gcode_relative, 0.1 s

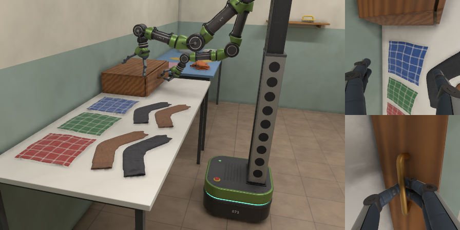R 657 -207 80, 90 0 -43, 43 0 90, 0, tips 0 -4 142, 12 1 144, -12 1 144. L 729 221 235, 48 0 -88, -88 0 -48, 126, tips 0 75 145, 12 -74 147, -12 -74 147. Base. Camera 95 1927 642, 20 -91 -37, -97 -23 3

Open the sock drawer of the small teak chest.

T1 G91 G1 X-5.1 Y0.2 Z0.0
